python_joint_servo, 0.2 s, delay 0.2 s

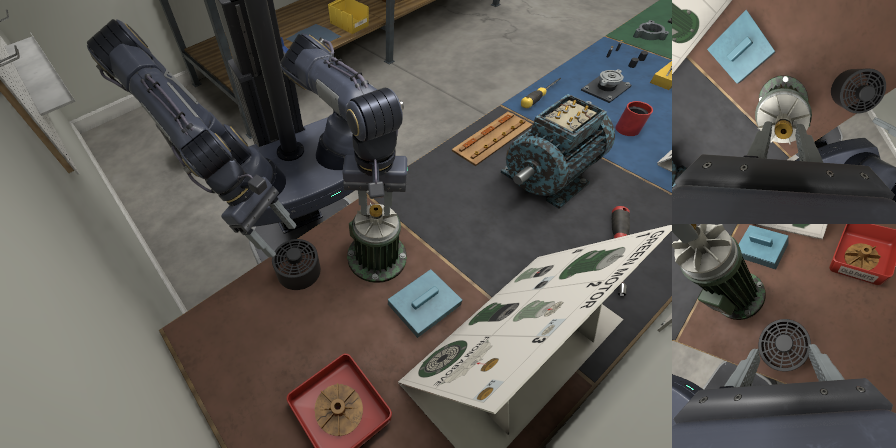R joints -7 -1 1 113 -5 44 150, 436 -173 115, 42 31 -85, 59 -81 0, 70. L joints -60 59 -81 54 39 102 149, 510 16 175, 0 0 -100, -54 -84 0, 34. Torso joints 335. Base. Camera 976 -234 795, -59 21 -78, 43 90 -9
right.servo_j([-0.119, -0.020, 0.019, 1.969, -0.086, 0.765, 2.622])
right.gripper.move(0.070)
left.servo_j([-1.051, 1.029, -1.409, 0.950, 0.683, 1.783, 2.596])
left.gripper.move(0.034)
torso.move(0.335)
base.move(0.000, 0.000, 0.000)

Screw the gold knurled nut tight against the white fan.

left.servo_j([-1.051, 1.034, -1.417, 0.950, 0.690, 1.787, 2.739])
left.gripper.move(0.017)
